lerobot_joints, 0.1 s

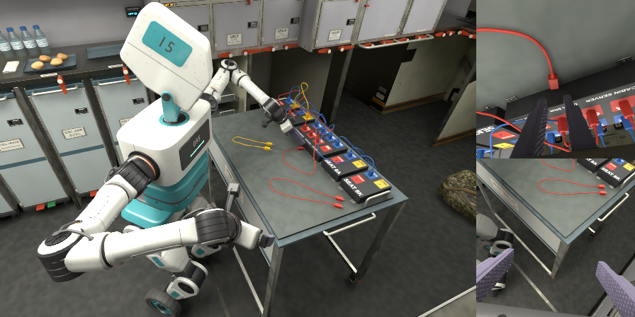R joints 136 68 -118 100 -40 78 126, 429 -228 1066, 6 63 -78, 99 -10 0, 128. L joints 53 102 -67 127 -132 57 -108, 433 509 871, 57 30 -76, -47 89 0, 26. Torso joints 290. Base. Camera 584 -690 1728, -29 71 -64, 92 39 1
{"right_j1.pos": 135.5, "right_j2.pos": 67.8, "right_j3.pos": -118.3, "right_j4.pos": 100.5, "right_j5.pos": -40.3, "right_j6.pos": 77.8, "right_j7.pos": 125.9, "right_grip.pos": 100, "left_j1.pos": 53.1, "left_j2.pos": 101.5, "left_j3.pos": -67.1, "left_j4.pos": 127.3, "left_j5.pos": -132.0, "left_j6.pos": 56.6, "left_j7.pos": -107.8, "left_grip.pos": 20, "t1.pos": 289.6, "forward.pos": 0.0, "left.pos": 0.0, "turn_left.pos": 0.0}

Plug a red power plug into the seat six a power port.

{"right_j1.pos": 135.5, "right_j2.pos": 67.8, "right_j3.pos": -118.3, "right_j4.pos": 100.5, "right_j5.pos": -40.3, "right_j6.pos": 77.8, "right_j7.pos": 125.9, "right_grip.pos": 100, "left_j1.pos": 51.3, "left_j2.pos": 100.9, "left_j3.pos": -69.5, "left_j4.pos": 126.3, "left_j5.pos": -135.7, "left_j6.pos": 53.5, "left_j7.pos": -106.0, "left_grip.pos": 20, "t1.pos": 289.6, "forward.pos": 0.0, "left.pos": 0.0, "turn_left.pos": 0.0}
